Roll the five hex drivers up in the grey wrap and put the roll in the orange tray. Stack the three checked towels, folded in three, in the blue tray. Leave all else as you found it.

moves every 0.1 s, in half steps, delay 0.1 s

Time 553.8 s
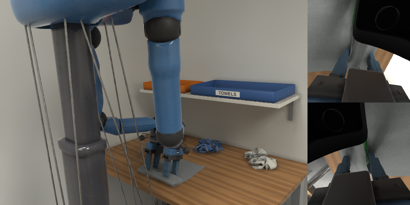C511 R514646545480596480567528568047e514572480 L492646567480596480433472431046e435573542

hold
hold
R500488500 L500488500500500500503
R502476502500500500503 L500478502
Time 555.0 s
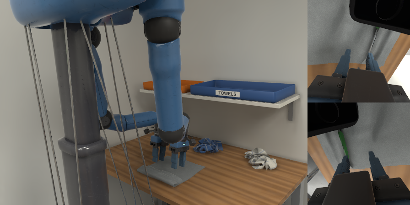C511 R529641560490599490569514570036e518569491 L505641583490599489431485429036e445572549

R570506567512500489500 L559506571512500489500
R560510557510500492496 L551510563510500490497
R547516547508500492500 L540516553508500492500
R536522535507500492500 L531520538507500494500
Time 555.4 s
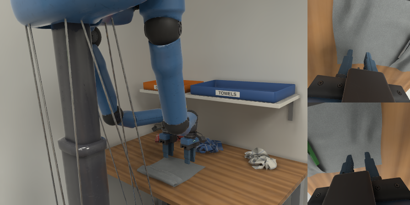C511 R543642572497600497570505571030e522566500 L517642596497600497430495429030e453570555

R518522518505500495500 L517522521505500495500
R506520507 L503520505
R500516500 L498516498
R500510498 L500510498
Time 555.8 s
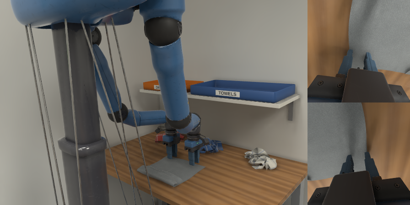C511 R548647577500600500570500571030e524563505 L521647602500600500430500429030e457568558

L500506500
hold
R500500500
hold
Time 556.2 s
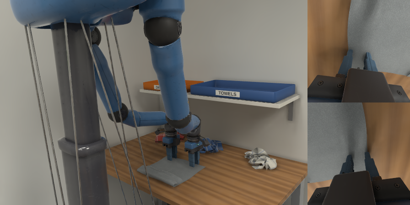C511 R548649577500600500570499571030e524563505 L521649602500600500430500429030e458568558

hold
R498502500 L500500498
R498504500 L500504500
R500504500 L500506500
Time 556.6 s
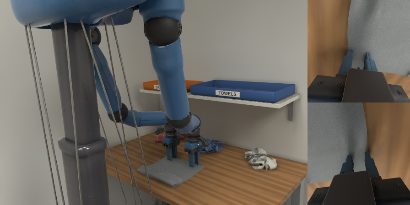C511 R548649577500600500570500571030e524563506 L521649602500600500430500429030e458568558

R500506500 L500506500
R500506500
R500506500
hold
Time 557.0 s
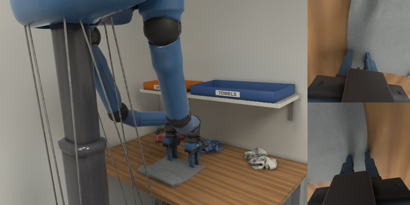C511 R548649577500600500570499571030e525562506 L521649602500600500430501429030e458568558

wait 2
R500506500500500500495 L500506498500500500494
R500506498 L498506498
R497506497500500500490 L495506497498500502490
R495506495 L495506495
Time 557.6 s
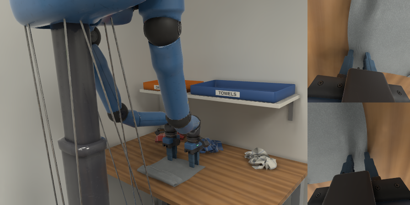C511 R548649577501600501570499571020e524563506 L521649602500600500430500428020e458568558

R494506493498500500495 L495506495500500500494
R494506493 L492506493
R494506493500500500495 L492506493498500500495
R494506491 L492506493
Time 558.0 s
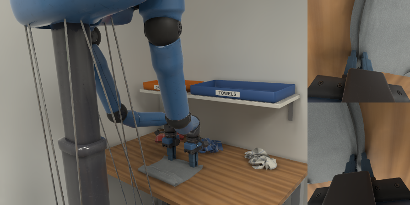C511 R547649577501600500570499571010e524563505 L520649601501600501430501428010e457569557

R494506493498500500495 L492506493498500502495
R494506491498500502495 L492506492498500502495
R494506491 L492508492
hold
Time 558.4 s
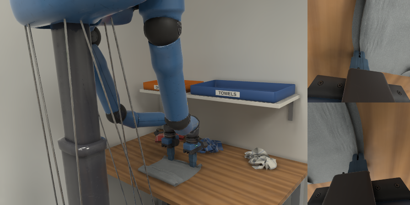C511 R546649576500600501570499571003e523564504 L519649600500600500430500428002e456569557

R497508495
hold
R497506495
hold
R499506496 L495506497
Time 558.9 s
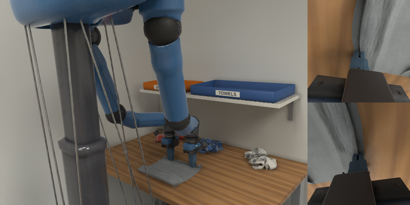C511 R546649575500600501570499571003e523564503 L519649600500600500430501428002e455569556

hold
hold
R499502496 L498504498
R500498498 L498500500
R500496500 L498496502
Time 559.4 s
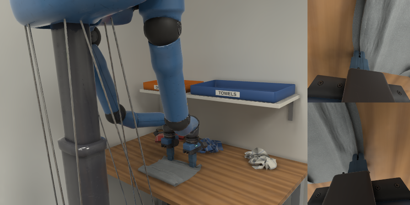C511 R546649575500600501570499571002e523564503 L519649599500600500430500428002e455569556

R502494502 L501494504
R505494505 L505496505
R508496508 L508498508
R510498510 L511498512
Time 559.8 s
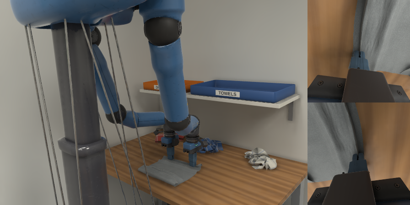C511 R546648575500600500570500571002e523564503 L519649600500600500430500428002e456569557

R513498513 L511498514
R516498517 L514498517
R518498518 L518498518
R516500515 L516500515
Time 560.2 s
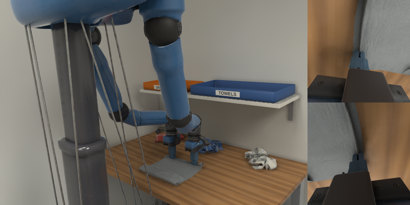C511 R549648579500600500570500571002e525562507 L522648603500600500430500428002e459567559

R513500512 L511500512
hold
hold
hold
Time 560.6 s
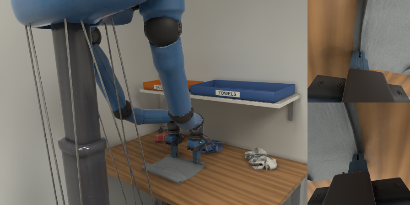C511 R552648581500600500570500571002e527560511 L525648606500600499430500428002e462566562

R500500500
L500500500
R500498500 L500498500
R500488498502500498500 L500488500502500500500
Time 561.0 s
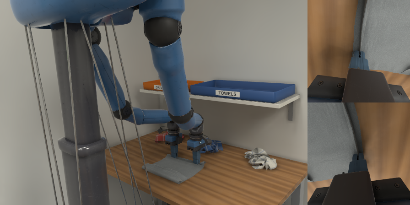C511 R552648581500600500570500571002e527560511 L525648606500600500430500428002e462566562

R497476497 L497476497503500497500
R492462493503500495500 L492464492505500495500
R489452488505500495500 L490454490505500495500
R486450485507500494500 L487450487505500495500
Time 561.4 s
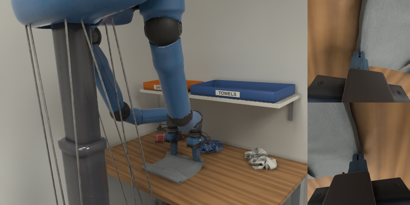C511 R551643581502600502570497571002e525562506 L524643605502600502430503428002e459568559

R486450485507500492500 L486452485507500494500
R484448481507500492500 L482454482509500494500
R478448476508500492500 L479452478508500492500
R476452473508500492500 L476454475508500492500
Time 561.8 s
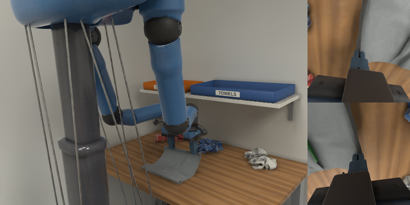C511 R548631577507599507570490571002e520567496 L521632602507599507431510429002e450571553

R473456469508500492500 L473456471508500492500
R472460467508500492500 L473460469508500492500
R470462466508500492500 L470464468508500492500
R467466462508500492500 L468470464508500492500
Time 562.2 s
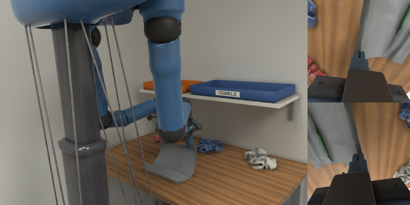C511 R542621570513598514569480570002e516571484 L515622595514598514432519430002e439572545

R465472461507500492500 L467474462507500494500
R464480459505500495500 L465478461505500495500
R464486457503500495500 L464484459503500497500
R462490455 L462490457
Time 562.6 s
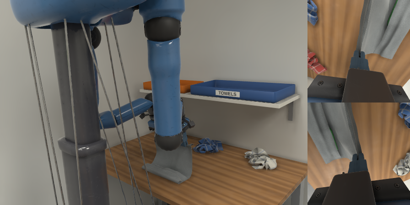C511 R534615562519596520568473568002e512572472 L508616587519596519433527431002e427572538

R460492456 L460494456
R457496454498500502500 L460498456
R459502454497500505500 L460502458497500503500
R459510454495500505500 L460508456495500505500
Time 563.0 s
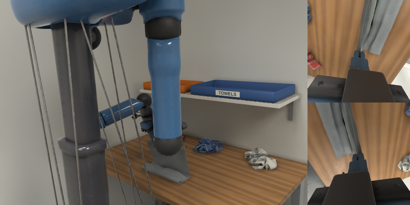C511 R525613552520596520567472568002e512572462 L499614577519596520433528431002e415570534

R457516454493500506500 L460516456493500506500
R460520458493500506500 L462520459493500506500
R465524461493500508500 L465524463493500508500
R467530462492500508500 L468528464492500508500
